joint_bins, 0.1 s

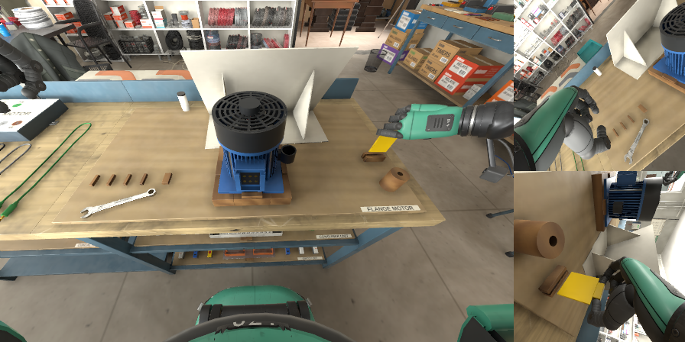R joints 109 97 -106 108 133 -41 -120, 513 -377 112, 77 0 -64, 0 100 0, 15, tips 17 23 107, 18 63 108, 6 44 63, -10 41 56, -22 42 51. L joints 145 95 -97 128 97 -90 25, 380 325 274, -1 0 -100, -98 18 1, 13, tips 17 -27 106, 18 -67 108, 6 -43 74, -10 -40 66, -22 -39 59. Torso joints 226. Base. Head -2 43. Camera 145 -3 410, 62 -2 -78, -3 -100 0

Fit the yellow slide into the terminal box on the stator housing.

129 128 130 128 127 126 130 1 128 128 128 128 128 128 128 128 128 128 128 128 128 128 128 128 128 128 128 128 128 128 34 128 128 128 128 128 128 128 128 128 128 128 128 128 128 128 128 128 128 128 128 128
